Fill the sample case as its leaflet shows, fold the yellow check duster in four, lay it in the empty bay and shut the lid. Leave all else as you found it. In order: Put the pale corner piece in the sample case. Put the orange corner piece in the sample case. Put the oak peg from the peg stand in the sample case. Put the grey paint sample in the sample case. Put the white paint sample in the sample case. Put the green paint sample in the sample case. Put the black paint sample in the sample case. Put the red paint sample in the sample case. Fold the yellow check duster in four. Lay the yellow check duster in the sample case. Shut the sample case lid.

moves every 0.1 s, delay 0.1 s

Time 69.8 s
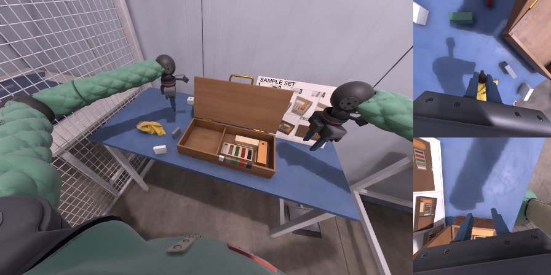C548 R606607338500600500504500400040e694561248 L455612412499600500515500401016e351569341 E512548

L500497498
L500498499
R500499499
hold
hold
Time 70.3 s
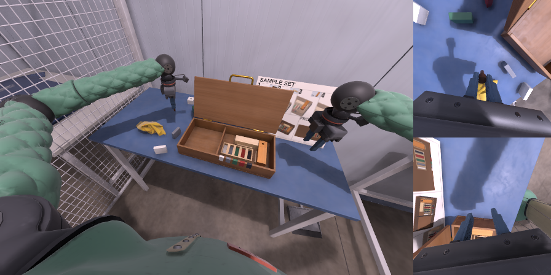C548 R606606338500600500504500400040e694561248 L455612412499600500515500401016e351569342 E512548

R510494496500511500500 L502499477500494499500e497499497
R521490494500521500500 L507499456500487499500e492500492
R522489493500521500500 L518498450500484500500e498503498
R518491494500517500500 L529498455500484500500
R513495497500511500500 L540499465499485500500
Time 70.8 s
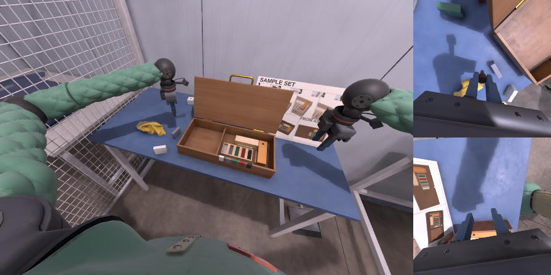C548 R612603337500600500482500402040e696559242 L459612398500600501530501405016e348568339 E512548

R507497499500506500500 L546500475499486500500
R503498500500503500500 L549500482499487500500
L550499484500488499500
R499498498500501499500 L551498484500489499500e545509530
L551498485500489500500e545508529
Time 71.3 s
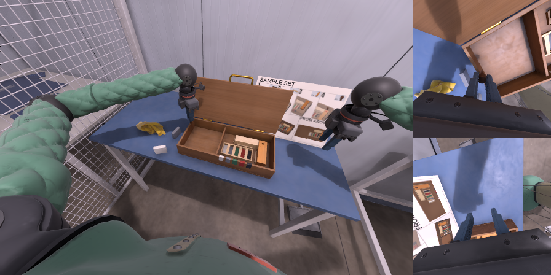C548 R616602336499600500470500405040e696558238 L484612384500600500554500416016e363574351 E512548

L550498487500489500500e547508527
L551499486500489499500
L551499486500488499500
L551500486500488500500
L550499487501489500500
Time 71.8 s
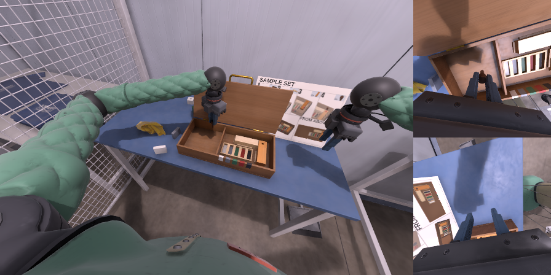C548 R616602336500600500469500405040e695558239 L512612377500600500570500429016e388578365 E512548

L551498486501489499500e552493519
L549498486500489499500e548482518
L550498486500488499500e553489515
L549499486500489499500
L550499486500489499500
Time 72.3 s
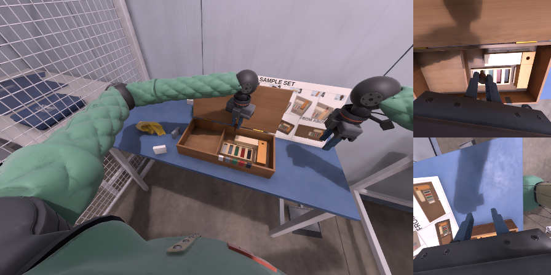C548 R616602336500600500469500405040e695558239 L539612371499600500584501446016e415574375 E512548

L550499486500489500500
L550500487500489500500
L544506488501490499500
L536514490501491499500
L522521493500495499500e523510497
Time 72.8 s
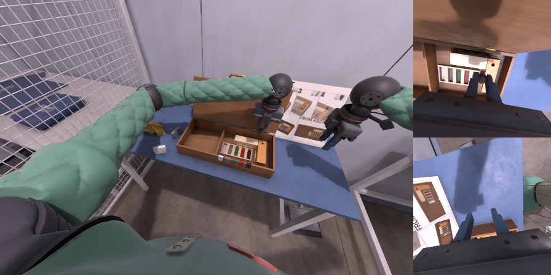C548 R615602336500600500469500405040e695558239 L566613364499600500593501464016e442577377 E512548

L511524496500497499500e514513496
L503518498e506511497
L499510499e504508498
L499503500
L499502499
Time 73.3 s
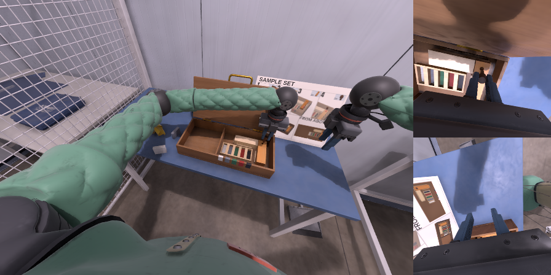C548 R615602336500600500469500405040e695558239 L573623362500600500595500469016e448582376 E512548

L499501499
L499500499
hold
hold
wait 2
R499498501 L499499500
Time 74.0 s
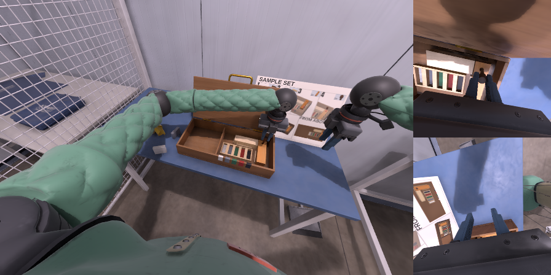C548 R615602336500600500469500405040e695558239 L573625362500600500595500469016e448582376 E512548

hold
L498499500
hold
R498498499
hold
L499500499
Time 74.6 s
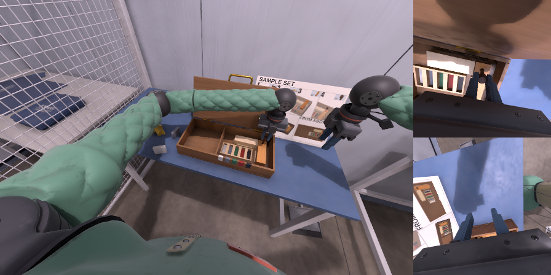C548 R615602336500600500469500405040e694558240 L572625363500600500595500469016e448582376 E512548

L498501500
L498502500
L498503499
L499504499
L499504499
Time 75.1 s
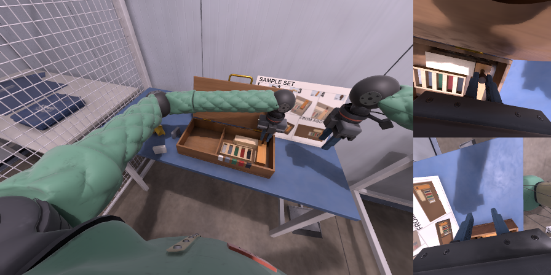C548 R615602336500600500469500405040e694558240 L572627363500600500595500469016e447583375 E512548

L499504499
L499504499
L498504499
L498503499
L499503499
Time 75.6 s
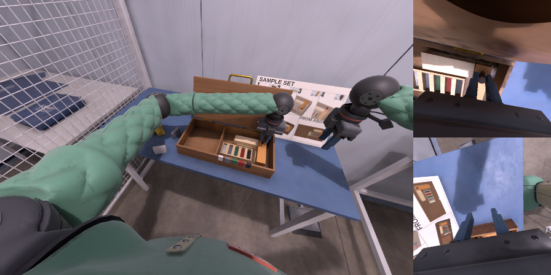C548 R615602336500600500469500405040e694558240 L572629363500600500595500469016e447585375 E512548

L499504500
L499504500
L499503499
L499503499
L499503499
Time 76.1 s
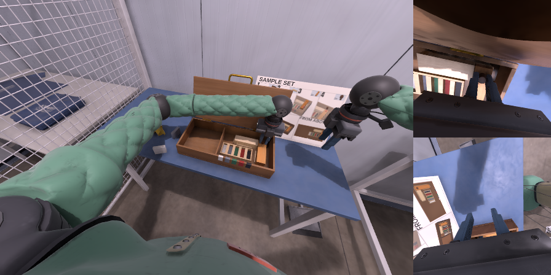C548 R615602336500600500469500405040e694558240 L572632363500600500595500469016e447586375 E512548

hold
L499499499
L499499499
hold
L499499499500500500516
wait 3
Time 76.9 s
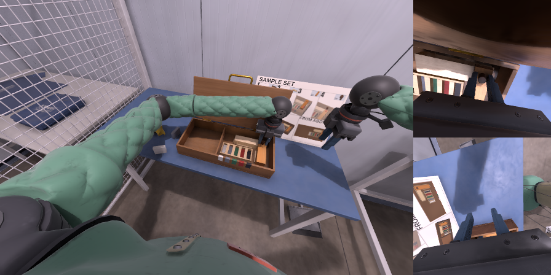C548 R615602336500600500469500405040e694558240 L572633363500600500595500469032e447587374 E512548

L499497499
L499492499
L499484499
L498475499
L495470500
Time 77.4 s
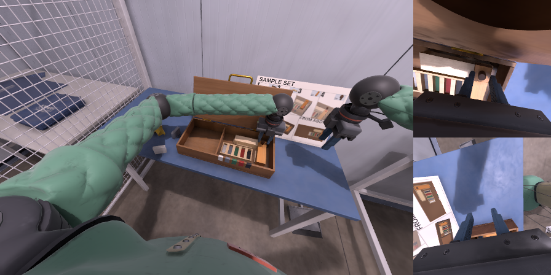C548 R615602336500600500469500405040e694558240 L572629363500600500595500469032e447586375 E512548

L485475502500501501500
L473484504500502501518e478490503
L459492508500502500500
L449496510500502500500
L445499510500502500500
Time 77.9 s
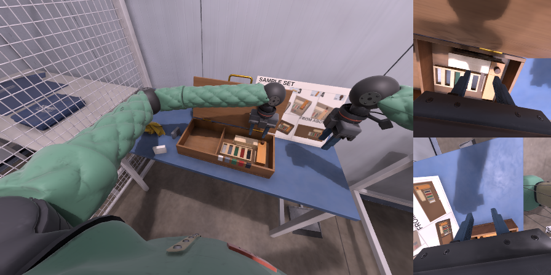C548 R615602336500600500469500405040e694558240 L559620366500600500594500467050e437580376 E512548

L445499511500503500500
L446499511499503500500e450497492
L446498510499503500500e450495490
L445498511500502501500e448497487
L446499510500502501500e452498485
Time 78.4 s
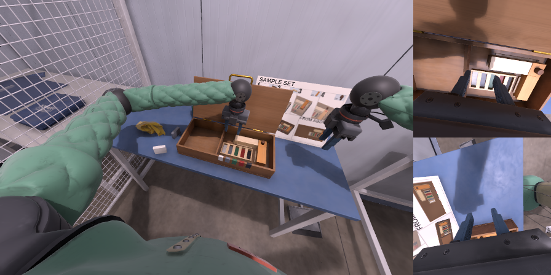C548 R615602336500600500469500405040e695558239 L530620371500600500593500462050e408579372 E512548

L445499510500503500500e452494483
L446499510500503500500
L447498510500503500500
L446499511
L445499510500502501500
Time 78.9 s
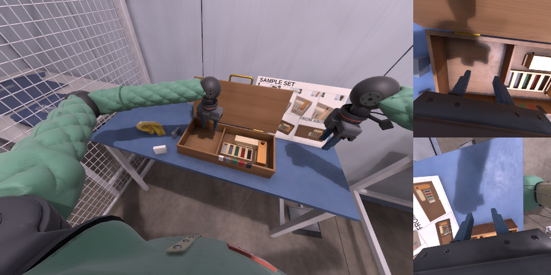C548 R616602336500600500469500405040e695558239 L502620377500600500591500457050e380576362 E512548

L445499511500503501500
L447498511500503500500e459490473
L447498510500503500500e461488472
L447498510500502500500
L452500509500502500500
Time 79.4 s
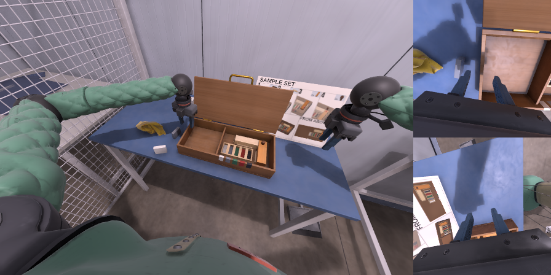C548 R616602336500600500469500405040e696558239 L473620383500600500588500453050e355571346 E512548

L461508507
L473514505500501500500
L486515502
L496510500
L499505499
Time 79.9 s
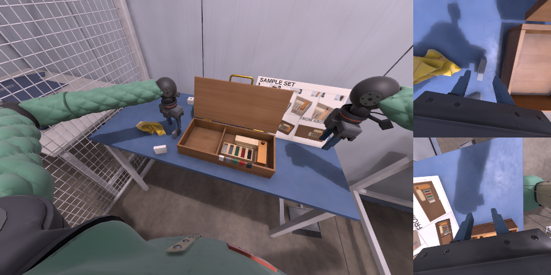C548 R616602336500600500469500405040e696558239 L459626386500600500587500451050e344570334 E512548

L499502499
hold
hold
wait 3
L501499499
hold
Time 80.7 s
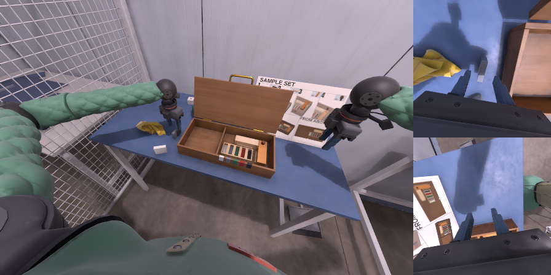C548 R616602336500600500469500405040e696558239 L458627386500600500587500451050e343570334 E512548

hold
hold
L500504499
L500509499
L500517499500499500500
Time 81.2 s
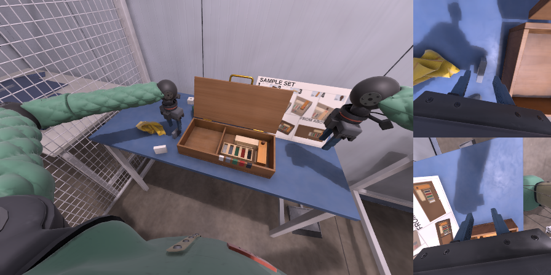C548 R616602336500600500469500405040e696558239 L459628386500600500587500451050e344571334 E512548

L500522500
L499519500e504505503
L499511499e504503503
L499504499
hold
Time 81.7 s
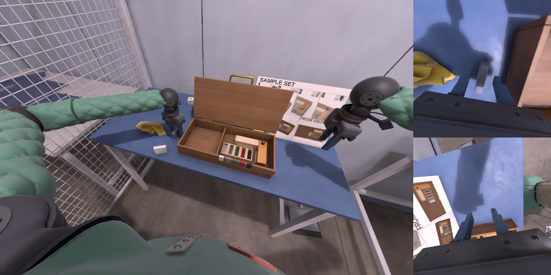C548 R616602336500600500469500405040e696558239 L459637386500600500588500452050e344573334 E512548

L500499499
L500499499500499500460
L500499499500499500460
L499499499500500500460
L499499499500500500475
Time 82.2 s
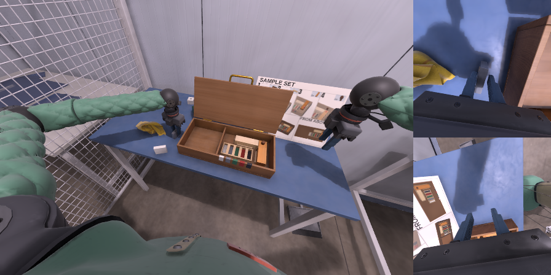C548 R616602336500600500469500405040e696558239 L459638387500600500588500453016e344574334 E512548

hold
hold
L500497499
L500492499
L499486499
L499476499
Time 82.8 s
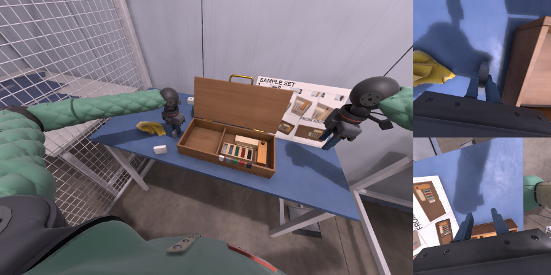C548 R616602336500600500469500405040e696558239 L459636386500600500588500453015e344574334 E512548

L500468499
L502465498
L506465497
L514468494e511492514
L522473490500499500500e517493519
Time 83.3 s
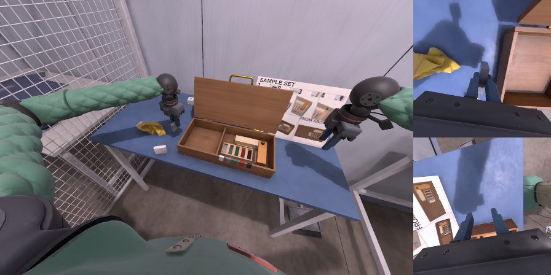C548 R616602336500600500469500405040e696558239 L461619386500600500588500453015e345569336 E512548

L533481485500497500500
L543489482500497500500
L547495481500497500500
L548498480500497500500
L548499479500497500500e542509530
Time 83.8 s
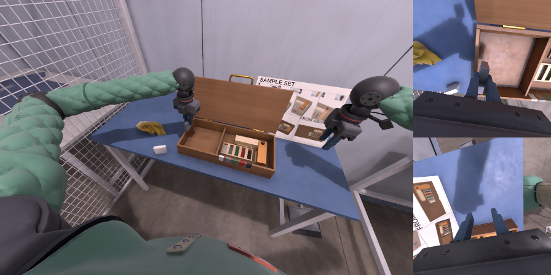C548 R616602336500600500469500405040e696558239 L482612377499600500591501458015e358569348 E512548

L547499479500496500500e544505529
L546498479500496499500
L547499479500497499500
L548499479500497499500
L547500480500497500500
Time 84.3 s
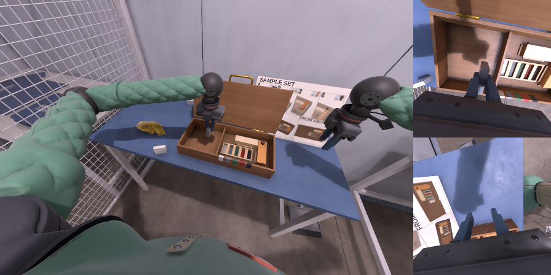C548 R616602336500600500469500405040e695558239 L508613367499600500593501463015e381572363 E512548

L544504481500497500500
L542508482500497499500
L533516485500497499500e536512509
L521523490
L512526494
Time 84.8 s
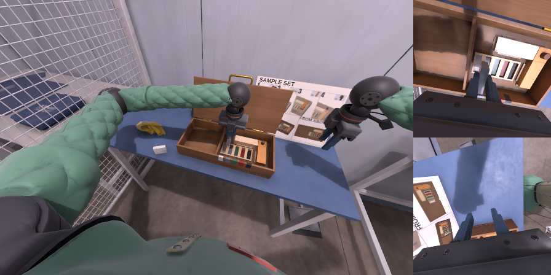C548 R615602336500600500469500405040e695558239 L529619358499600500595501469015e404578371 E512548

L505525496
L501518498
L499509499
L499504499
R499499499 L499502499
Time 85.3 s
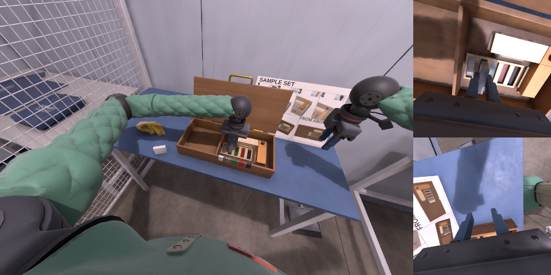C548 R615602336500600500469500405040e695558239 L532629357500600500595500469015e408584371 E512548

L499501499
hold
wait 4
L498499499
hold
hold
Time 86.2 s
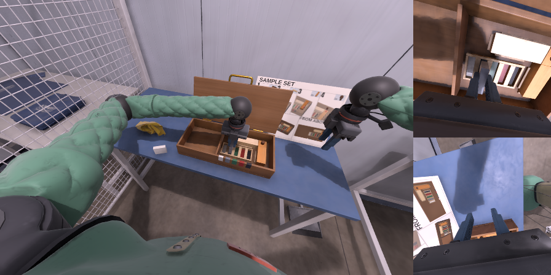C548 R615602336500600500469500405040e695558239 L532630357500600500595500469015e407585371 E512548

hold
L499499499500499500500
L498500500
L498501500
L499503500
L499504499
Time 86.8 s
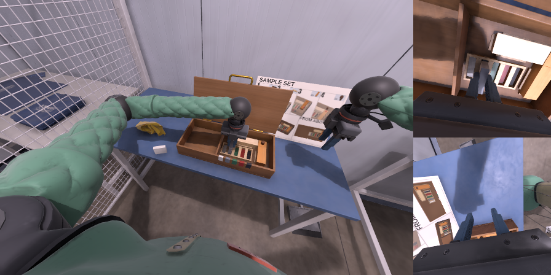C548 R615602336500600500469500405040e695558239 L532630357500600500595500469015e407585370 E512548

L499504499
L499503499
L499504499
L499503499
L499503499
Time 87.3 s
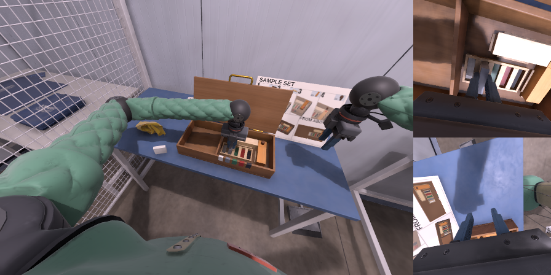C548 R615602336500600500469500405040e695558239 L532633357500600500595500469015e407587370 E512548

L499502499
hold
hold
L499499499500500500514
L499498499500499500507
L499492499
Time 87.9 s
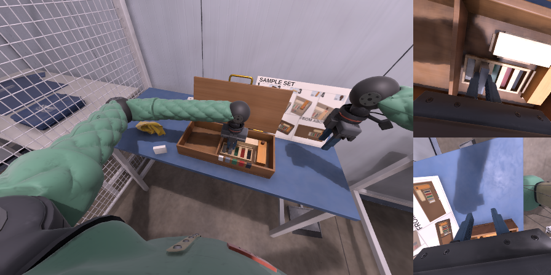C548 R615602336500600500469500405040e695558239 L532634357500600500595500469021e407587370 E512548

L499485499
L499476500
L497470500500501500500
L489474499500504500500e494486502
L479482499500507500528e482488498
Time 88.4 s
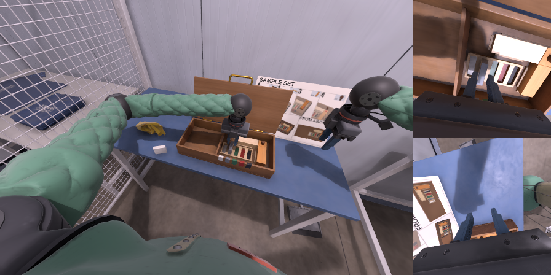C548 R615602336500600500469500405040e695558239 L531625357500600500595500470022e407583371 E512548

L465490499500511500500e467491492
L453496499500515500500e455492486
L446499499500518500500e448492481
L446499499500518500500
L444499499500518500500
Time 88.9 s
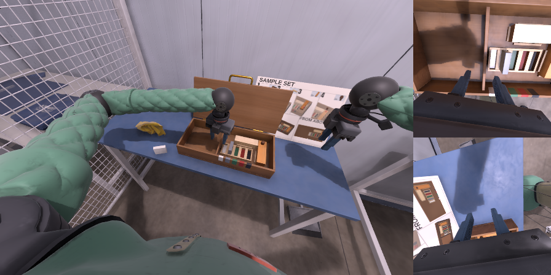C548 R615602336500600500469500405040e695558239 L512621357500600500586500449050e387577365 E512548

L445499499500518500500
L445499499500519501500
L445499499500519501500
L444499499500518500500e449486461
L445498499500518500500e452486459
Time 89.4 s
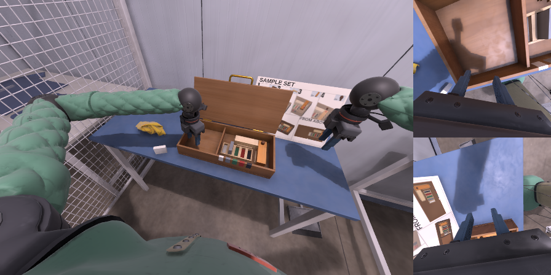C548 R616603336500600500469500405040e696558239 L483621357500600501563501422050e358572348 E512548

L444498499500518500500e455485456
L446499499499518501500e458487456
L448499499500517501500e463486456
L451501499500516500500
L463507499500513500500
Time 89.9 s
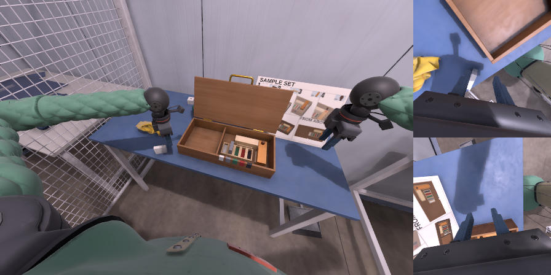C548 R616602336500600500469500405040e696558239 L454620357500600500534500406050e333563323 E512548

L475514500500509501500
L487515500
L496511500500501500500
L500505499
L500500499
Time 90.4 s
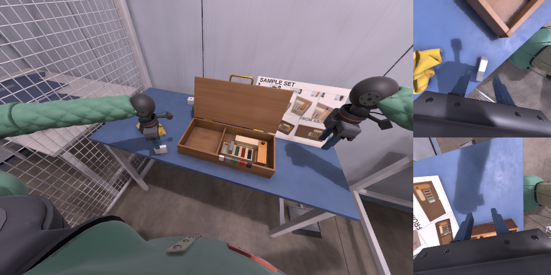C548 R616602337500600500469500405040e696558240 L443627357500600500520500402050e326562311 E512548

hold
hold
L500499499
hold
hold
hold
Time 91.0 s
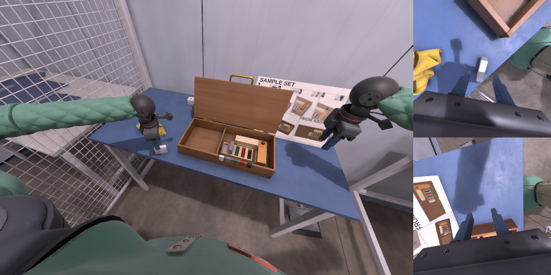C548 R616602337500600500469500405040e696558240 L443627357500600500520500402050e326562311 E512548

L500499499
L501499499
hold
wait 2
L500504498
L500510498
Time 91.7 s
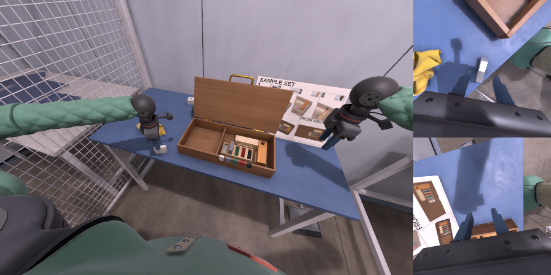C548 R616602337500600500469500405040e696558240 L443627357500600500520500402050e326562311 E512548

L500517498
L500522499500501500500
L499519500
L499511500
L500504499
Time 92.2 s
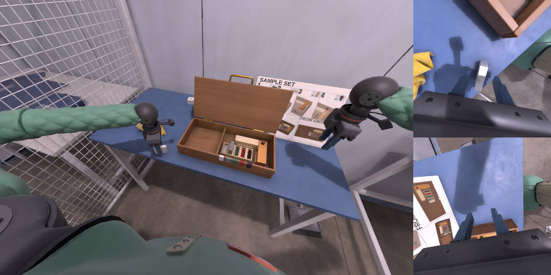C548 R616602337500600500469500405040e696558240 L443636357500600500520500402050e326565312 E512548

hold
L500499499
L500499500500500500460
L500499499500500500460
L500499499500500500460
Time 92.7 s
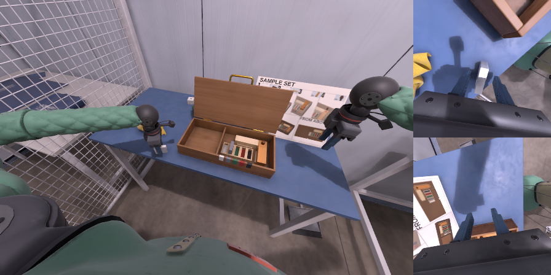C548 R616602337500600500469500405040e696558240 L443638357500600500520500402040e327565312 E512548

L499498499500500500471
hold
hold
L500498499
L500492499
L500485499
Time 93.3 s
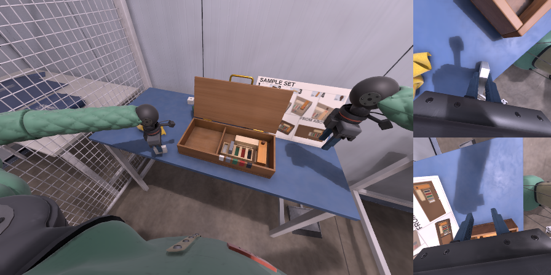C548 R616602337500600500469500405040e696558240 L443638357500600500520500402015e327565312 E512548

L500474499
L500466499e502490504
L503463499500499500500e503488507
L509464500500497500500
L520468500500493500500
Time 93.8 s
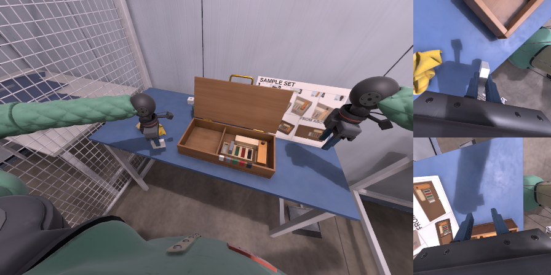C548 R616602337500600500469500405040e696558240 L444624357500600500520500402015e326561312 E512548

L531474500500489500500
L541484501500485500500
L548493501500482500500
L551498500500481500500
L552498500500481500500e547511549
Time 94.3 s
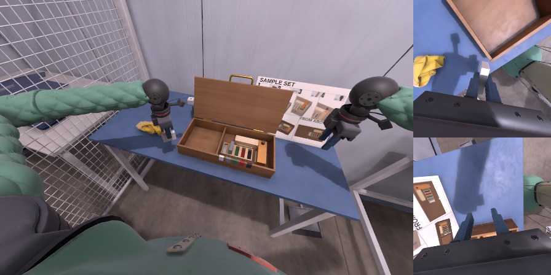C548 R616602337500600500469500405040e696558240 L461613358500600500542500409015e339563330 E512548

L550498500500481499500e548508544
L550499500500481499500
L549499500500481500500
L550498501501481500500
L550499501501481499500
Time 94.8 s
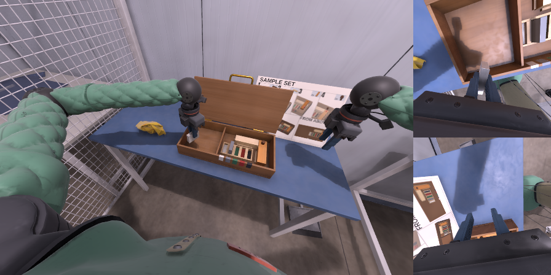C548 R616602336500600500469500405040e696558239 L489613358499600500571500430015e364568353 E512548

L549500501500481499500
L548501501500482499500e552506525
L547505500500482500500e551507522
L539513500501485500500
L529523500501489499500
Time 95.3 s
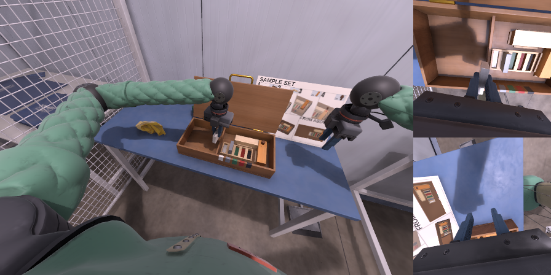C548 R616602336500600500469500405040e695558239 L516614359499600500591501459015e391572368 E512548

L516528500500494499500
L507528499500497499500
L501520499
L499511499
L499505499
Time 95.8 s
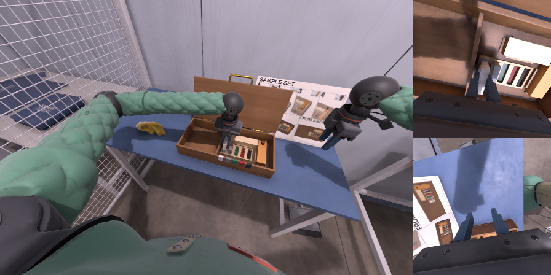C548 R615602336500600500469500405040e695558239 L525627359500600500595500469015e400581369 E512548

L499503499
hold
L499499500
hold
hold
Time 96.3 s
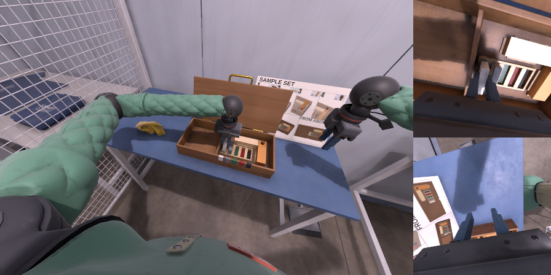C548 R615602336500600500469500405040e695558239 L525630359500600500595500469015e399582369 E512548

hold
hold
hold
L498499499
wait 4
L499500500
L499502500
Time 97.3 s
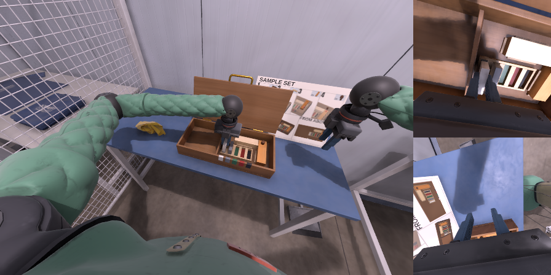C548 R615602336500600500469500405040e695558239 L524630359500600500595500469015e399582369 E512548

L499503500
L499503499
L499503499
L499503499
L498503499
